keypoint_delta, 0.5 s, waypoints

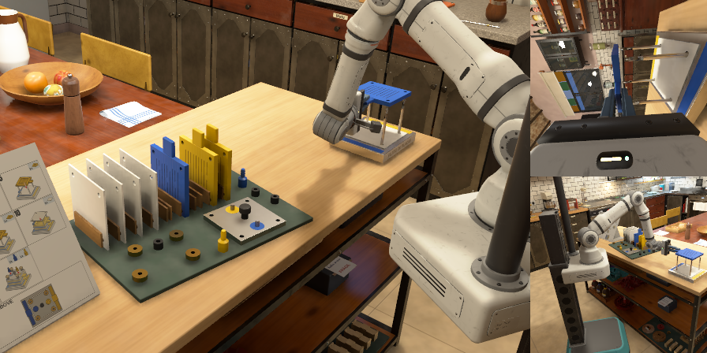R 298 618 1588, 49 3 87, 0 100 -4, 10. Base. Camera 775, 3 48 88, 100 -5 0

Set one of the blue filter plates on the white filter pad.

R502549502499508499500489500
